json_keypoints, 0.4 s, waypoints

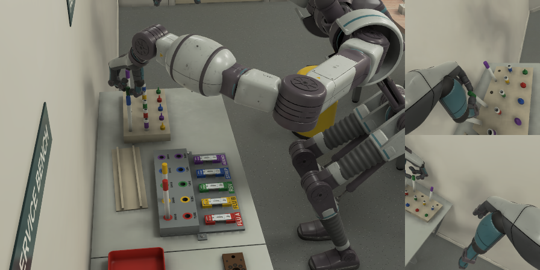R 659 -160 283, 0 0 -100, 100 0 0, 119, tips 21 -14 152, 30 130 154, 6 130 155. L 845 213 132, 4 -3 -100, -75 66 -5, 6, tips 24 -38 133, 27 -75 135, 9 -54 93. Camera 792 1739 1014, -10 -82 -57, -99 11 1
{"right": {"points": [659.0, -160.0, 402.7, 589.4, -159.9, 282.8, 728.4, -160.0, 282.7], "thumb": [21.3, -13.6, 151.9], "index": [29.9, 129.6, 153.6], "middle": [5.8, 130.3, 154.5]}, "left": {"points": [840.2, 217.2, 251.7, 834.9, 222.0, 131.2, 854.4, 204.7, 132.5], "thumb": [24.2, -38.0, 133.5], "index": [26.9, -74.9, 135.5], "middle": [8.7, -54.0, 93.0]}}

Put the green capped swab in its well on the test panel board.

{"right": {"points": [658.8, -160.2, 402.8, 589.2, -160.1, 282.8, 728.2, -160.2, 282.7], "thumb": [21.2, -13.5, 151.9]}, "left": {"points": [839.8, 216.7, 250.0, 836.9, 219.5, 129.6, 851.9, 206.3, 130.6], "thumb": [24.2, -44.4, 133.6], "index": [27.9, -66.9, 135.6], "middle": [8.0, -54.1, 92.7]}}
